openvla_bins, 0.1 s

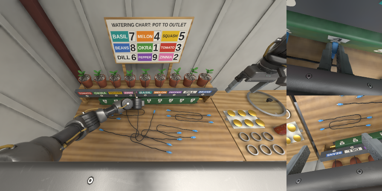R 467 -27 455, 0 62 79, -100 0 0, 110. L -47 71 870, -1 7 100, 100 -1 1, 12. Base. Head 0 52. Camera 783, 0 -62 -79

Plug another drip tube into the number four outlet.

128 128 128 128 128 128 255 128 129 128 128 128 128 62 128 128 128 128 128
